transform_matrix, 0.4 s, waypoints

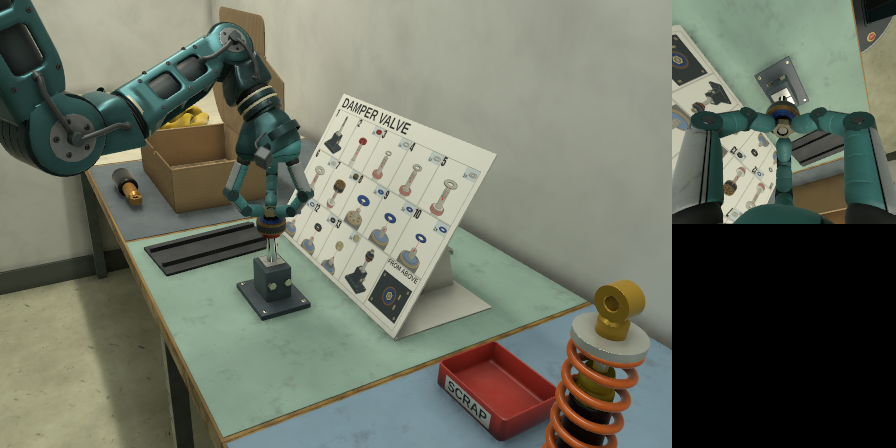R 451 68 148, 0 0 -100, -52 85 0, 22, tips 0 -20 136, 16 9 135, -16 9 136. Base. Camera 128 -654 501, 47 77 -42, 86 -51 3
matrix: -0.854 -0.521 -0.003 0.451 -0.521 0.854 0.001 0.068 0.002 0.002 -1.000 0.148; gripper: 0.022; thumb: 0.000 -0.020 0.136; index: 0.016 0.009 0.135; middle: -0.016 0.009 0.136
base: 0.000 0.000 0.000

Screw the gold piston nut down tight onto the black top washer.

matrix: -0.102 -0.995 0.001 0.450 -0.995 0.102 -0.002 0.067 0.002 -0.002 -1.000 0.149; gripper: 0.016; index: 0.014 0.008 0.136; middle: -0.014 0.008 0.136
